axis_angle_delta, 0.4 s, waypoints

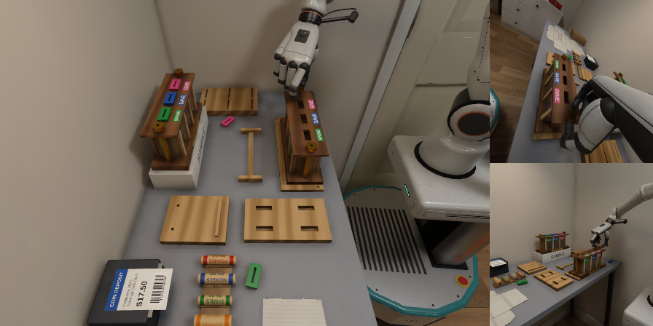R 528 -116 135, 4 2 -100, 37 93 4, 21, tips 24 37 155, 24 96 156, 9 62 105, -14 57 94, -31 55 84. Base. Camera 609 644 620, 9 -67 -73, -100 -10 -3

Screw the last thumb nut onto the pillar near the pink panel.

position: 0.0 0.0 -0.2; rotation: 0.03 0.09 1.00 14.8; gripper: 2.0; thumb: 0.0 0.0 0.0; index: 0.0 0.0 0.0; middle: 0.0 0.0 0.0; ring: 0.0 0.0 0.0; little: 0.0 0.0 0.0
base: 0.0 0.0 0.0
